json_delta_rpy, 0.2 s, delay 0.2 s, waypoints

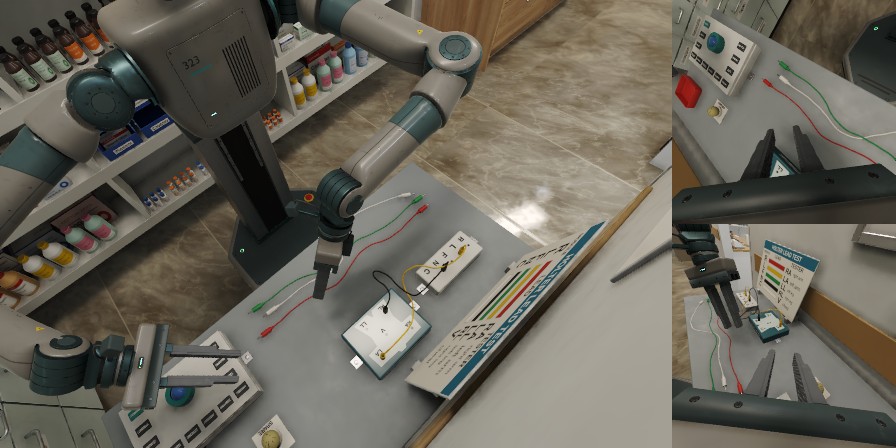R 585 -368 199, 51 65 -56, 79 -61 0, 33. L 550 -137 117, 7 -43 -90, -66 66 -37, 34. Base. Camera 840 -233 874, -44 26 -86, 66 74 -11

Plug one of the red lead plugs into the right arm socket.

{"right": {"position": {"x": -0.2, "y": -0.2, "z": 0.3}, "rotation": {"roll": 0.0, "pitch": -0.2, "yaw": 0.0}}, "left": {"position": {"x": -16.2, "y": -26.8, "z": -11.0}, "rotation": {"roll": -8.3, "pitch": 12.7, "yaw": 10.1}}, "base": {"forward": 0.2, "left": 0.1, "turn_left": 0.0}}
